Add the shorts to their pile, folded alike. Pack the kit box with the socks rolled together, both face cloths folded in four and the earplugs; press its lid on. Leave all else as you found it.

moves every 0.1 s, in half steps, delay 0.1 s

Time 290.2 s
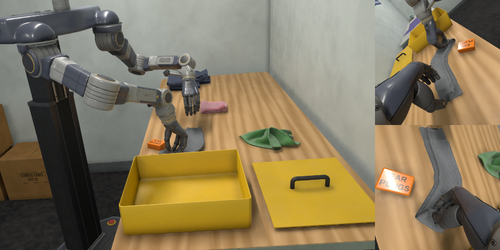C522 R471651562471593478574536557001t515541623i521557625m504557625r487556621l472558609e430566493 L490633627500600493495507600049t515485624i521421625m504421625r488420622l472418610e427590697

R500494502515500479500t500493501i500504500m500503500r500504500
R500496500515500481500t500493500i500506500m500505500r500505500l501506500
R500496500515500481500t500497500i500503500m500503500l501504500
R500496502513500481500t500494500i500506500m500506500r500506500l500507500
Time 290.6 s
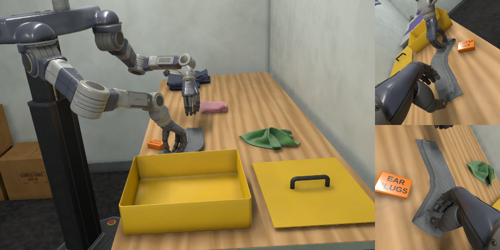C522 R472650563486598489578518560018t515530625i521563625m504563625r487564621l472565609e423570487 L490633627500600493495507600049t515485624i521421625m504421625r488420622l472418610e427590697

R500496502513500483500t500497500i500503500m500504500r500504500l500504500
R502496502511500487500t500494500i500506500m500506500r500506500l500506500e475514487
R502496504507500490500t500497500i500503500m500503500r500503500l500503500
R504498504506500492500t500494500i500506500m500506500r500506500l500506500
